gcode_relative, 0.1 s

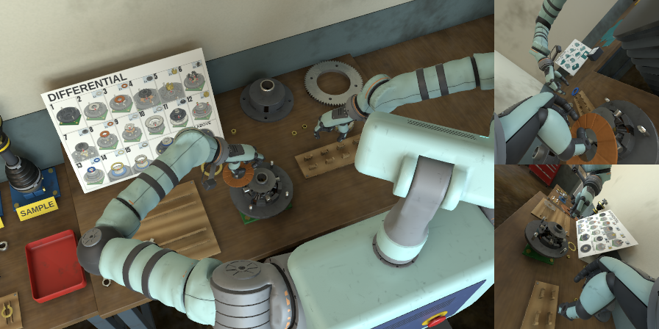R 433 -144 152, 1 0 -100, 51 86 1, 27, tips 13 12 105, 12 67 105, 5 37 62. L 416 84 161, 0 -19 -98, 0 98 -19, 8, tips 14 -24 90, 15 -52 91, 6 -36 57. Base. Camera -156 301 1180, 49 -18 -85, -37 -93 -1

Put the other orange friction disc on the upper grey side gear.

T1 G91 G1 X0.0 Y0.0 Z0.0 A0.0 B0.0 C0.0 S27.1
T2 G91 G1 X-4.2 Y-19.3 Z-2.1 A-0.7 B0.0 C0.0 S3.8
